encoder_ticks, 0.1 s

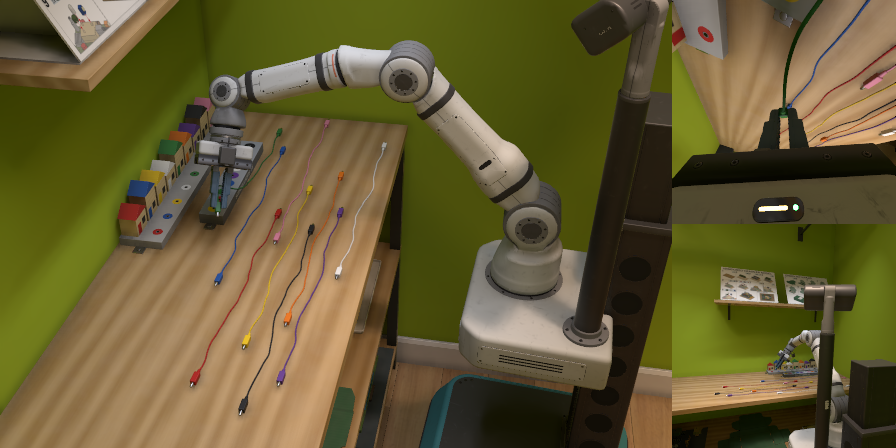R joints -3 37 72 36 75 49, 686 163 106, -3 56 -83, -84 -46 -28, 10. Torso joints 356. Base. Camera 43 1519 1080, 23 -79 -57, -96 -27 -1
2010,2469,2862,2456,2898,2610,10,356,0,0,2048

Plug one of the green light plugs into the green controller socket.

2009,2427,2880,2319,2837,2457,0,356,0,0,2048
